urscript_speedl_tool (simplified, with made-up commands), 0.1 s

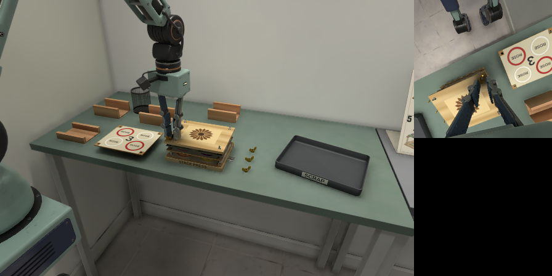R -96 388 696, 0 100 0, -89 0 46, 19. Base. Camera 478, 1 51 86, 100 -1 0

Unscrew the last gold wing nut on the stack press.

speedl(in_tool([-0.059, 0.003, 0.001, 0.00, 0.00, 0.00]), a=5)
rq_move(219)
set_base([0.000, 0.000, 0.00])
